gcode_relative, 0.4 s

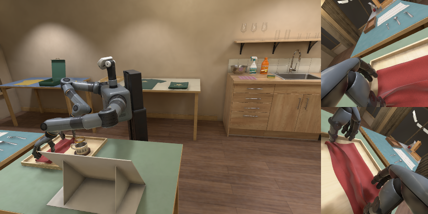R 428 46 56, 1 -1 -100, 99 -17 1, 53, tips 17 11 125, 27 82 127, 6 80 127, -16 82 123. L 560 218 60, 2 0 -100, -97 25 -2, 55, tips 17 -9 124, 27 -81 127, 6 -81 127, -16 -82 123. Base. Camera 365 1393 704, -43 -83 -36, -88 47 -3

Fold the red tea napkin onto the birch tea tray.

T1 G91 G1 X0.0 Y0.0 Z0.0 A0.0 B0.0 C0.0 S69.3
T1 M100 (index) 0.7 2.3 -1.0
T1 M100 (middle) 0.0 0.1 -0.4
T1 M100 (ring) -0.3 3.2 -0.7
T2 G91 G1 X0.0 Y0.0 Z0.0 A0.0 B0.0 C0.0 S70.1
T2 M100 (index) 0.5 -1.0 -0.6
T2 M100 (middle) 0.0 0.1 -0.5
T2 M100 (ring) -0.2 -4.4 -1.0
